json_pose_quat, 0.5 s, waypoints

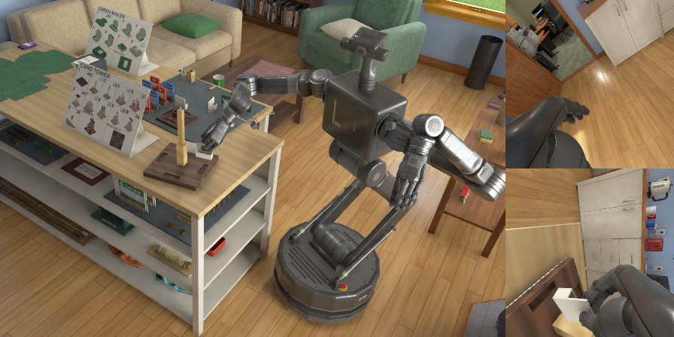R 567 -260 138, 35 -53 -77, 71 69 -15, 0, tips 15 39 124, 24 53 125, 6 53 125, -10 43 56, -22 42 51. L 277 429 293, 0 0 -100, -86 -50 0, 96, tips 15 12 123, 21 -106 124, 4 -106 125, -13 -107 122, -28 -104 102. Base. Camera 1300 1058 1183, -47 -64 -60, -83 55 7
{"right": {"position": [0.567, -0.260, 0.138], "rotation": [0.278, 0.343, 0.876, -0.193], "gripper": 0.000, "thumb": [0.015, 0.039, 0.124], "index": [0.024, 0.053, 0.125], "middle": [0.006, 0.053, 0.125], "ring": [-0.010, 0.043, 0.056], "little": [-0.022, 0.042, 0.051]}, "left": {"position": [0.277, 0.429, 0.293], "rotation": [0.001, 0.867, -0.498, 0.002], "gripper": 0.096, "thumb": [0.015, 0.012, 0.123], "index": [0.021, -0.106, 0.124], "middle": [0.004, -0.106, 0.125], "ring": [-0.013, -0.107, 0.122], "little": [-0.028, -0.104, 0.102]}, "base": [0.000, 0.000, 0.000]}

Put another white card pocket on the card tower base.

{"right": {"position": [0.677, -0.261, 0.102], "rotation": [0.261, 0.365, 0.857, -0.255], "thumb": [0.016, 0.049, 0.121], "index": [0.023, 0.049, 0.124], "middle": [0.006, 0.047, 0.122], "ring": [-0.011, 0.043, 0.056], "little": [-0.022, 0.042, 0.050]}}
